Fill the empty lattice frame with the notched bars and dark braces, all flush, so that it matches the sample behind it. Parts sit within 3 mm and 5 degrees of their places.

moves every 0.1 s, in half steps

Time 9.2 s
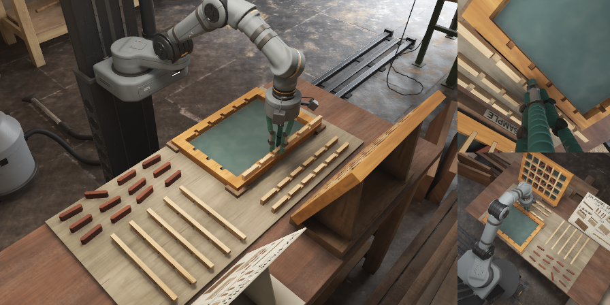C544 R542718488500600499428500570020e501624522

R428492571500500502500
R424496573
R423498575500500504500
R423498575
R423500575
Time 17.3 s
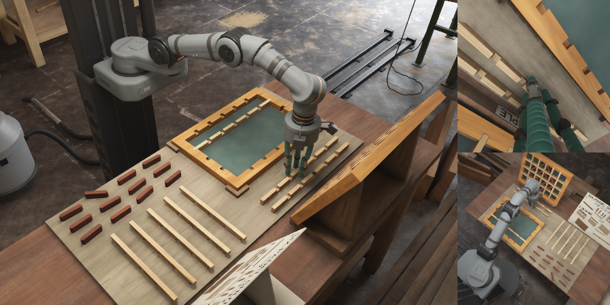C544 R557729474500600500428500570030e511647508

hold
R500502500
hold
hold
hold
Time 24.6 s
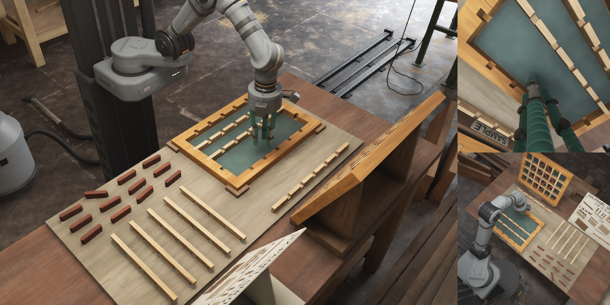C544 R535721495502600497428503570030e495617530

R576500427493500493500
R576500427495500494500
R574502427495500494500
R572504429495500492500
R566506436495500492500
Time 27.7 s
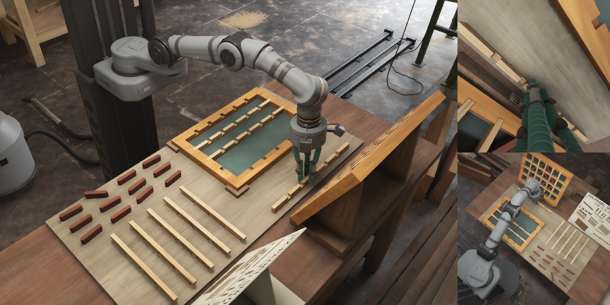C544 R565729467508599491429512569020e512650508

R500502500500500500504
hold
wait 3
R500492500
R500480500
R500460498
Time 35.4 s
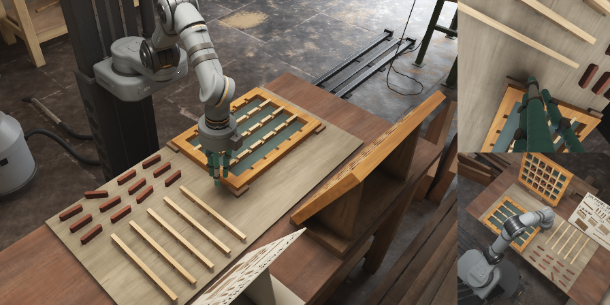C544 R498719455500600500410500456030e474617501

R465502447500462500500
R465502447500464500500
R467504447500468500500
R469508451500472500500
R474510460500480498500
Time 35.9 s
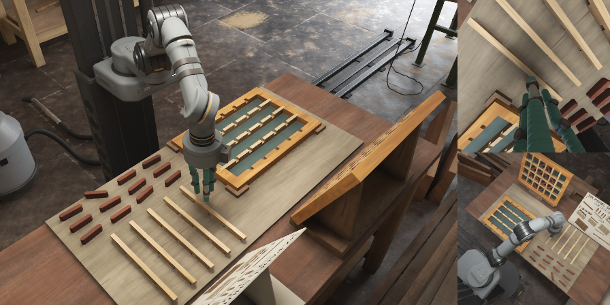C544 R489721442499600501428500431030e468621490

R481512472498488498500
R490512483498494500500
R497510492
hold
hold
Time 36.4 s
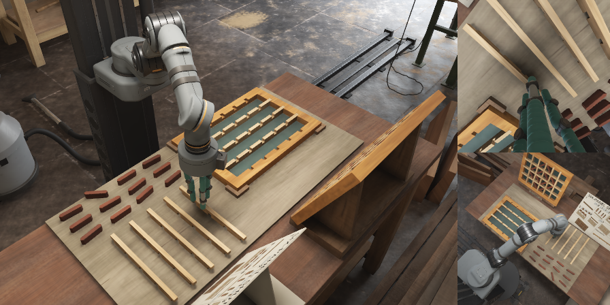C544 R487723438500600500430500428030e466624487

hold
hold
R500500500
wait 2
R500506500
R502512500
R504516500
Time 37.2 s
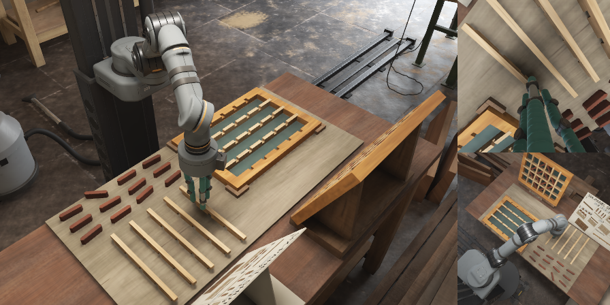C544 R487724439500600500430500428030e467624486

R504516500
R502514500
R500512500
R500510500
R500510500
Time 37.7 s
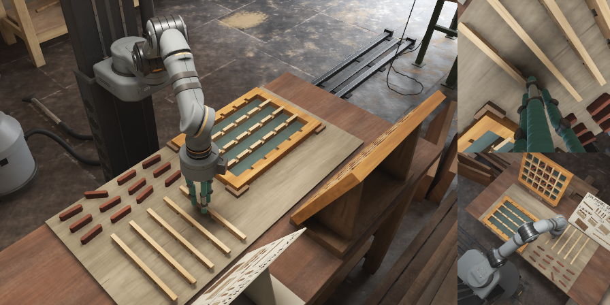C544 R488728438500600500430500428030e467626485

hold
hold
hold
R500500500500500498483
R500502500
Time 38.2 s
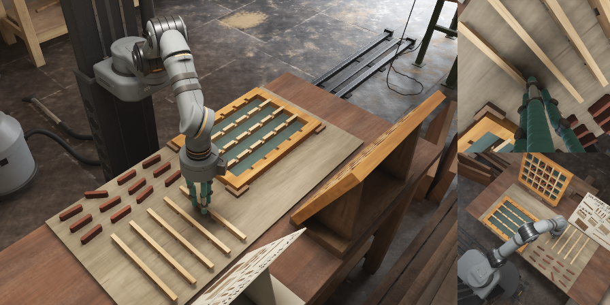C544 R488729438500600500430500428029e467626485

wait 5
R500500500500500500504
hold
hold
hold
hold
R500490500
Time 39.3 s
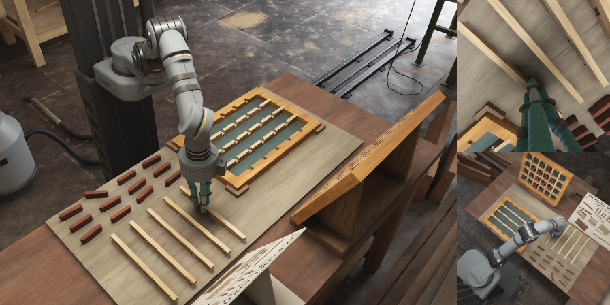C544 R488729438501600500430500428020e467626485

R500476500
R500460500
R503450506
R512456523
R522470546
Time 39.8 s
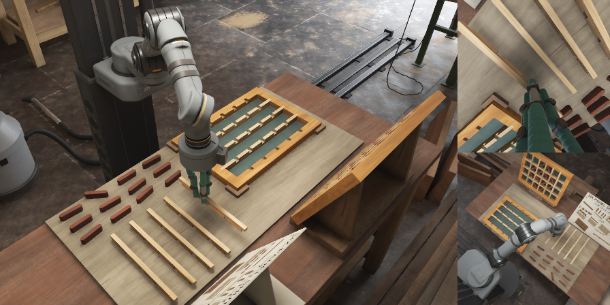C544 R488720439501600500430500428020e466621489

R535484571
R542492589
R547496598e533472571
R548498602
R548500604
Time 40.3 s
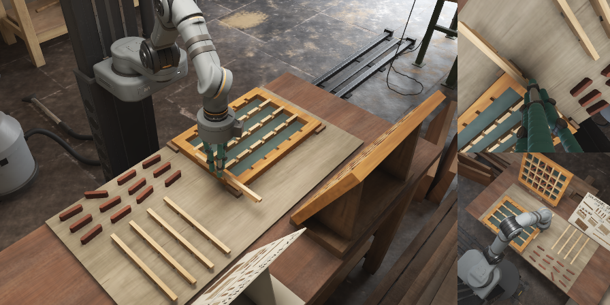C544 R500717464501600499430500428020e473613507

R548500602
R549500602
R549500602
R549500602
R548500602
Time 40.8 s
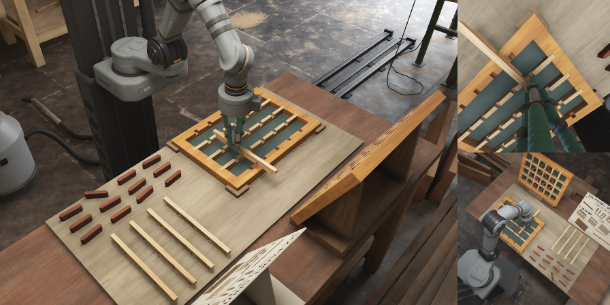C544 R513717491500600499430500428020e479608525

R548500602
R549500602
R549500602
R549500602
R547500600
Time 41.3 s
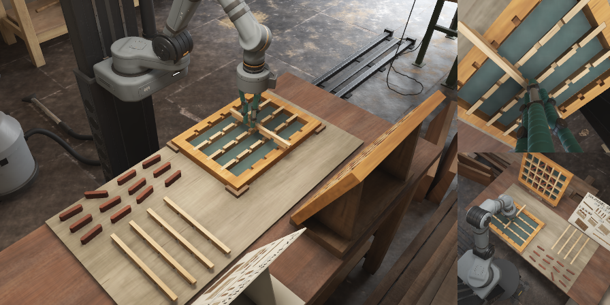C544 R526717519500600499430500428020e486606542

R547500598
R544504590
R538506581
R528510560
R520514540
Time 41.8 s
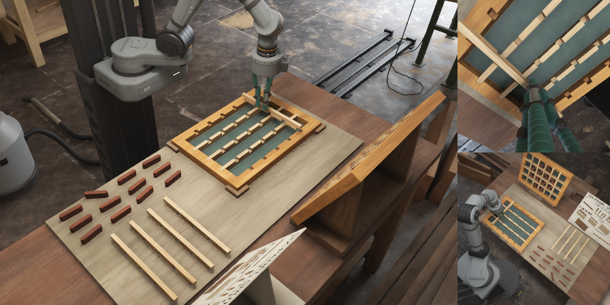C544 R536718542500600499430499428020e492607555

R512514521
R505510508
R500504502
hold
hold
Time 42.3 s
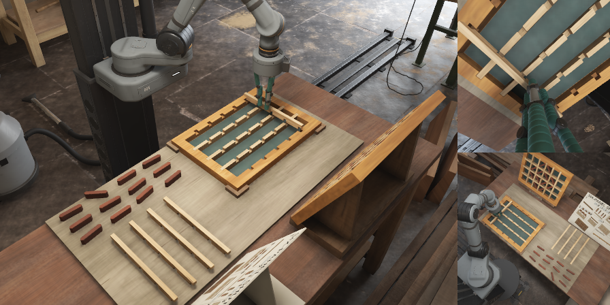C544 R537721545500600500430500428020e494608556

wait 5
R500504498
R500508498
R500510500
R500510500
R500510500
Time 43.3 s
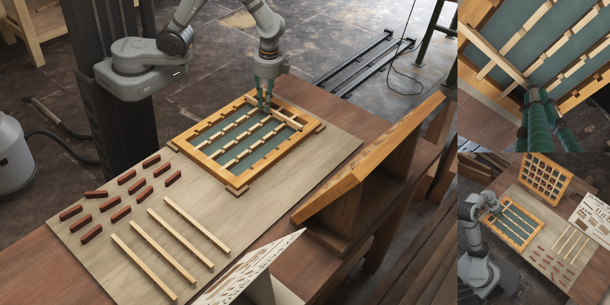C544 R537723544500600500430500428020e495609556

R500512500
R500512500
R500510500
R500510500
R500510500
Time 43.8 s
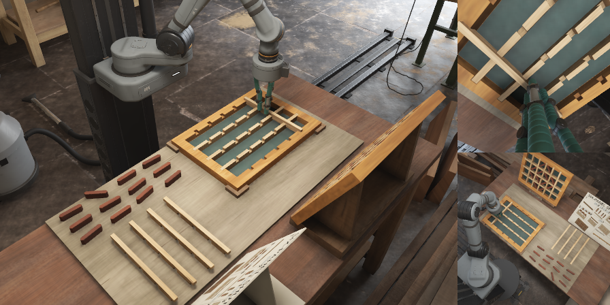C544 R537726544500600500431500428020e497610555

R500512500
R500508500
hold
R500500500
hold
hold
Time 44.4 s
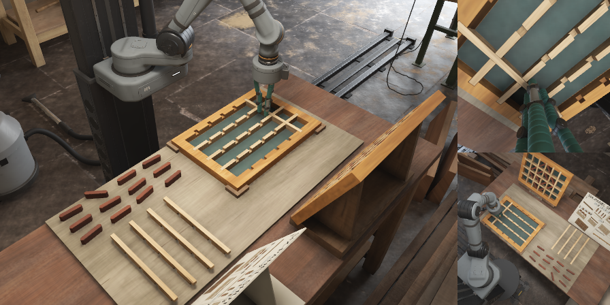C544 R538727544500600500430500428020e498611555

R500500500500500500514
R500500500500500500503
hold
hold
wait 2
R500490500
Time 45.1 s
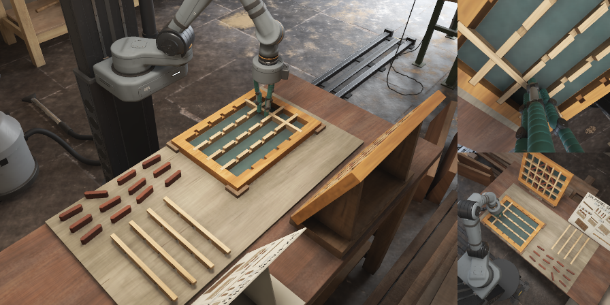C544 R538727544500600500430500428023e498611555

R498480498
R493474485
R483474465500500500507
R470480440
R459488423
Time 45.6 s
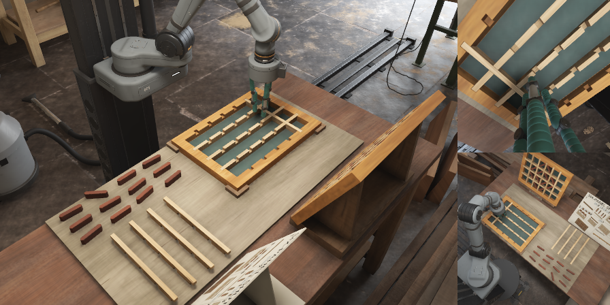C544 R533721535501600499430500428030e492608551

R454494412
R451498406
R449500404
R449500406
R451500406
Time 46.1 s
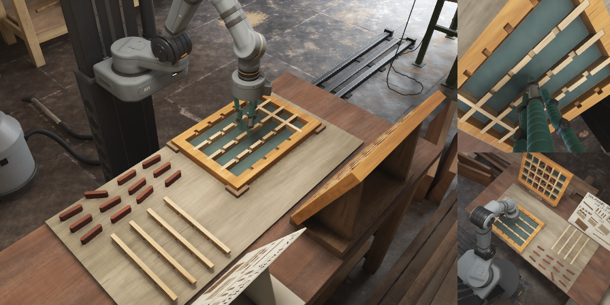C544 R520721510501600500431501428030e485607536

R451502404
R451502406
R449500406
R449500406
R451500404
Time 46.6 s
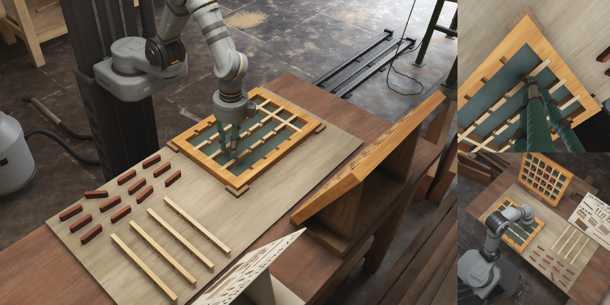C544 R508721487501600500430501428030e478609520

R451500402
R451500404
R451500406
R451500406
R449500404
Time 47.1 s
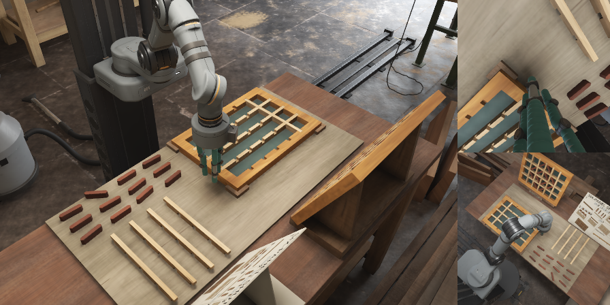C544 R495721461501600500430501428030e470614502

R449500406
R451502406
R451502406
R456504416
R463508429498500500500
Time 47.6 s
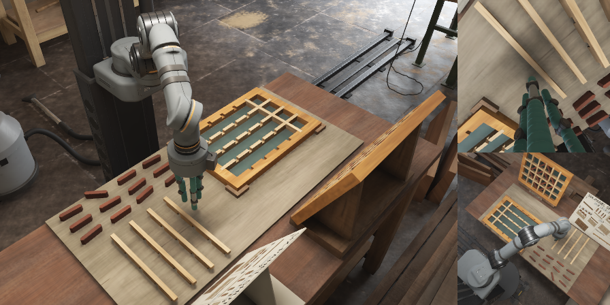C544 R481721434500600501430501428030e462623485

R473512448
R483514465
R492512481
R497508492
hold
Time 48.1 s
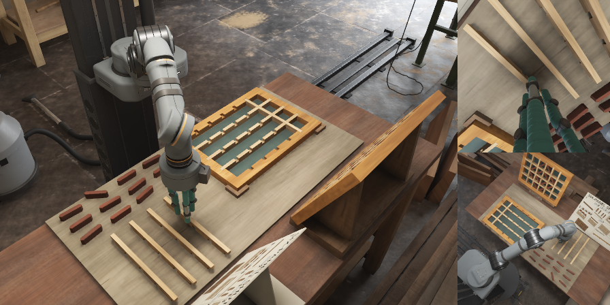C544 R478724428500600500430500428030e460629479

hold
R500500500
hold
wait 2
R500508500
R502516500500500502500
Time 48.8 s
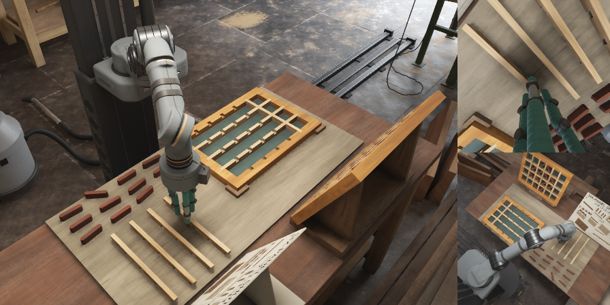C544 R478725428500600500430500428030e460629479

R502520500
R502518500
R498512500
hold
hold
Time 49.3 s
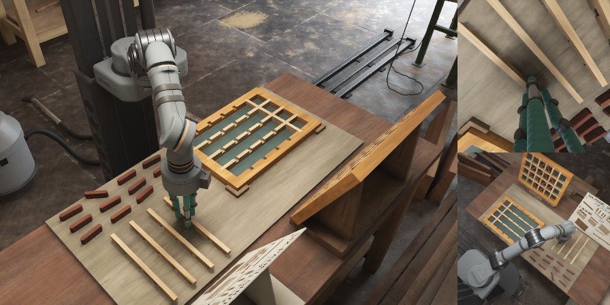C544 R478729427499600500430500428030e460630478

R500500502500500500483
hold
hold
hold
hold
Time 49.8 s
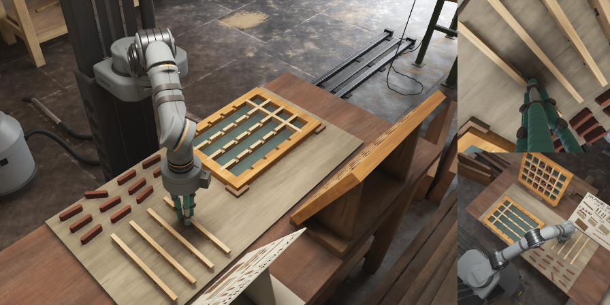C544 R478729428499600500430500428020e460630478

hold
R500500498500500500504
hold
R500500500
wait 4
R500490500
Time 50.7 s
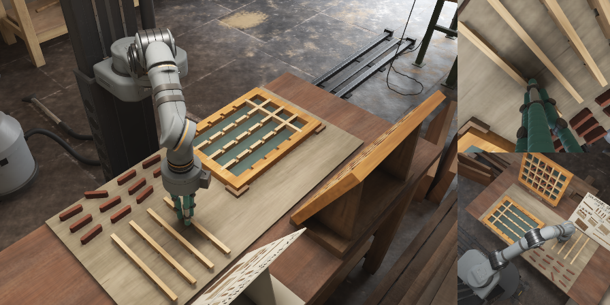C544 R478729428499600500430500428020e460630478

R500478500
R500460500
R502450504
R512456521
R522470546
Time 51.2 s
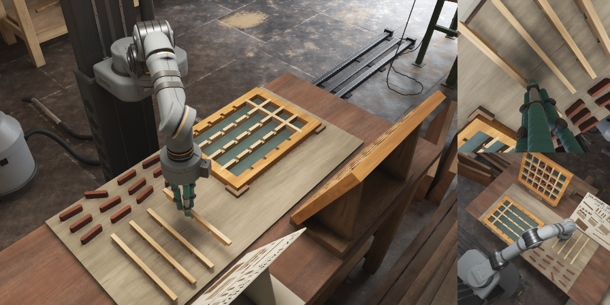C544 R478720428500600499430499428020e460626482

R535482571
R542490589
R547496598
R549500602e535466571
R548500604e535472571
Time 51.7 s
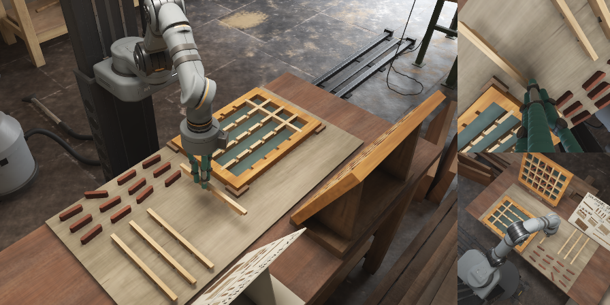C544 R490717453500600499430499428020e467614499

R548500604
R547500600
R549500600
R549500602
R549500602
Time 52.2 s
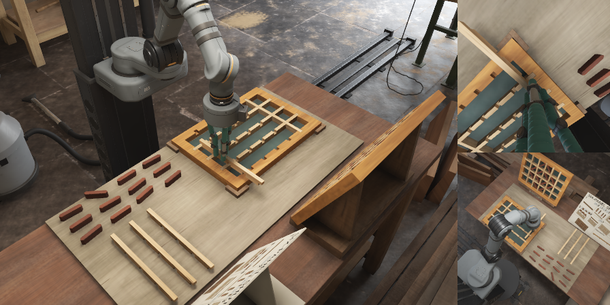C544 R501717477499600499430499428020e474608518

R548500602
R548500602
R547500600502500500500
R547498600
R549500600
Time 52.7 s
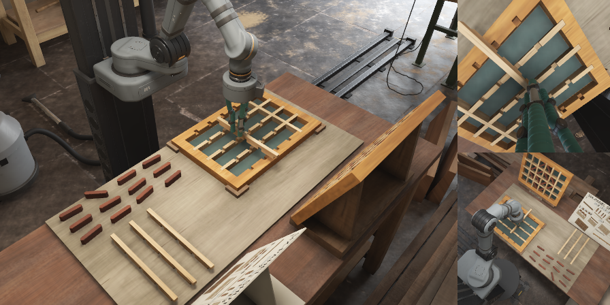C544 R514717505499600499430499428020e480605536

R547502598
R545504592
R538506581
R528510560
R520514538
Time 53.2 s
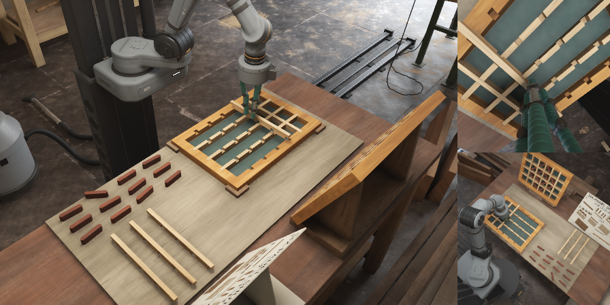C544 R526718530499600499430499428020e486606548

R510512521
R505508508
R500504502
hold
hold
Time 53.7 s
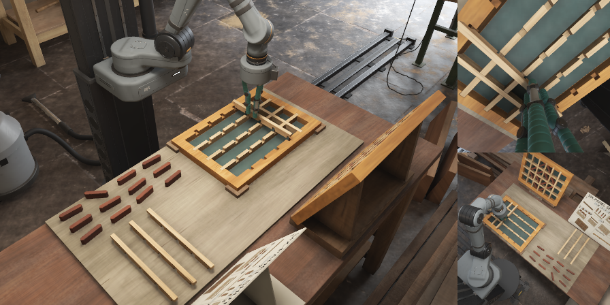C544 R527720533499600500430500428020e488606549

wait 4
R500502500
R500504502
R500508502
R500510500
R500510500
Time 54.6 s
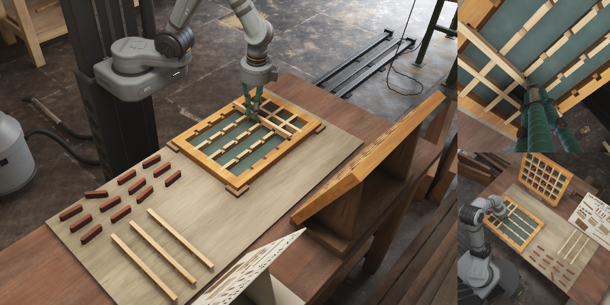C544 R527722533499600500431499428020e489607549

R500510500
R500510500
R498512500
R498512500
R500510500
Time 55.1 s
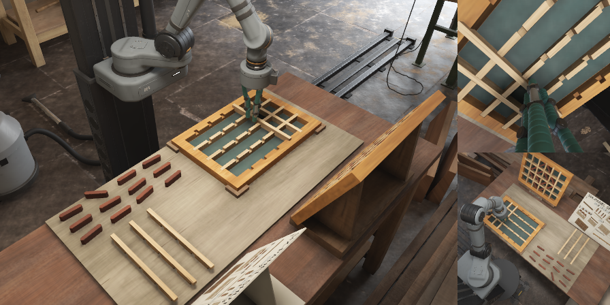C544 R527725533499600500430500428020e491608548

R500510500
R500510500
R500508500
R500504500
hold
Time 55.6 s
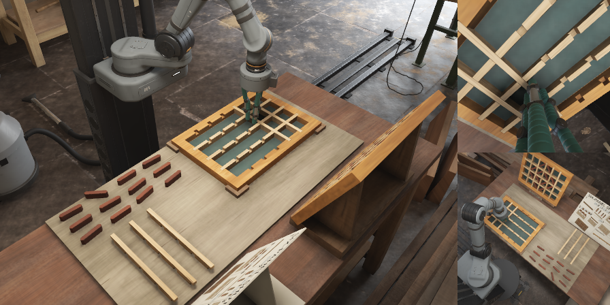C544 R527727533499600500430499428020e492609548

hold
R500500500500500500515
R500500500500500500503
hold
hold
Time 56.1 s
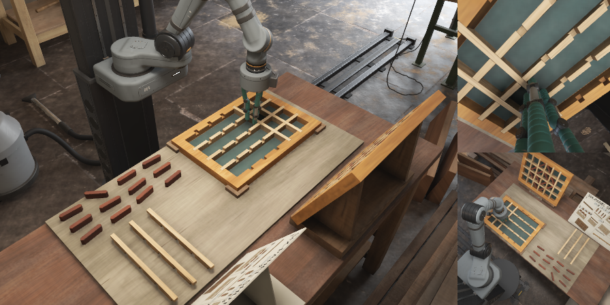C544 R527727533499600500430500428023e492609548

hold
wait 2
R500490500
R500480498
R493474485
R483474467500500500507
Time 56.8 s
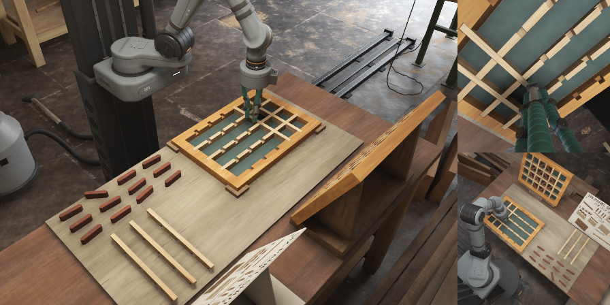C544 R526724532500600500431499428023e490607548

R471480442
R459488423
R454496410
R451500406
R449500406
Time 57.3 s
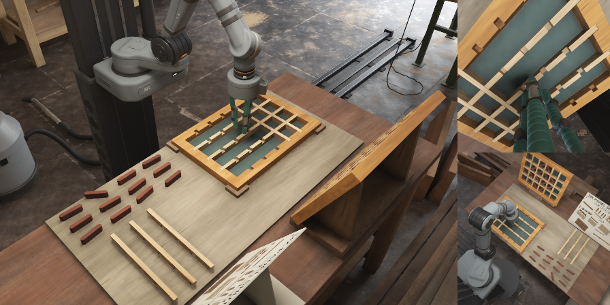C544 R516721512500600500431500428030e482606536

R449500406
R451500406
R451500404
R451500406
R449500406
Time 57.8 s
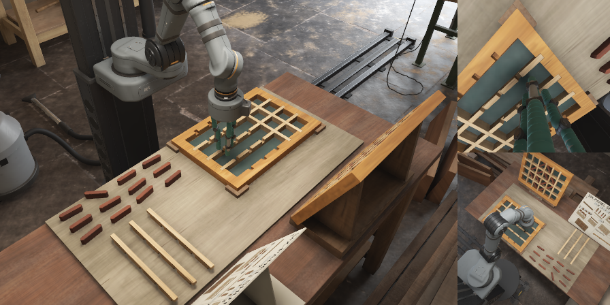C544 R503721486500600501430500428030e475608519

R449500404
R451500404
R451502406
R451502406
R449500404
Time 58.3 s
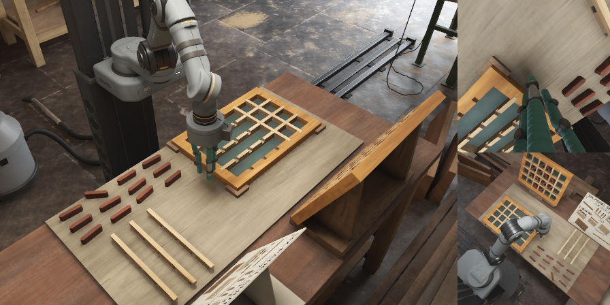C544 R490721460500600501430500428030e467613502

R449500404
R451500406
R451500406
R451502406
R451504408
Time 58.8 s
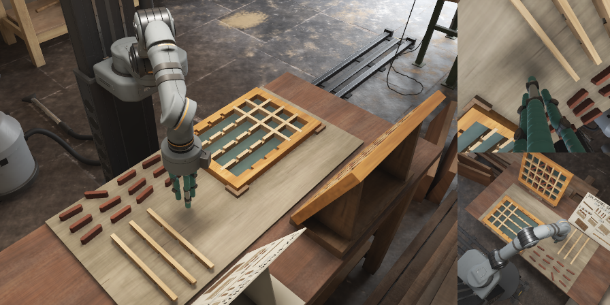C544 R476721435499600501430500428030e459623484

R456506416
R463508429
R473510448
R483512463
R492512479
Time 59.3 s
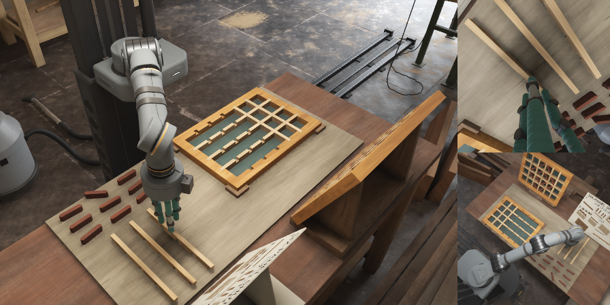C544 R467723418500600501430500428030e453634472

R497510492
hold
R500500500
hold
hold
hold
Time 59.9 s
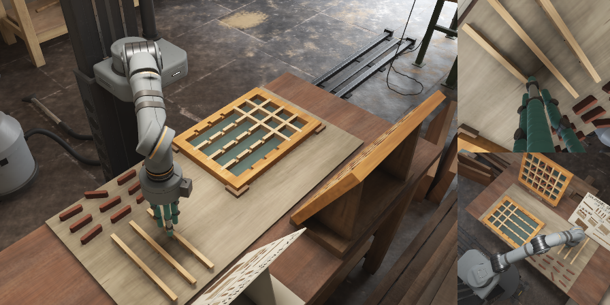C544 R467724417500600500430500428030e453635472

R500508500
R502516498500500498500
R502518498
R500512500
R500510500
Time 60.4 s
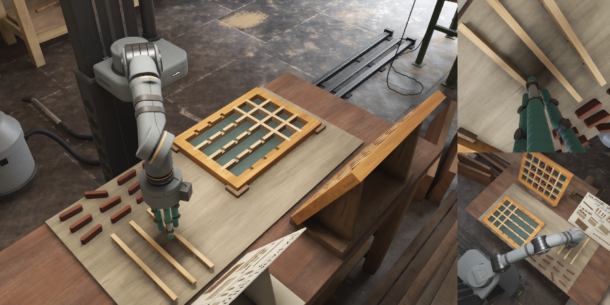C544 R467727417501600500430501428030e453637471

R500508500
R500506500
hold
hold
R500500500500500500483
hold
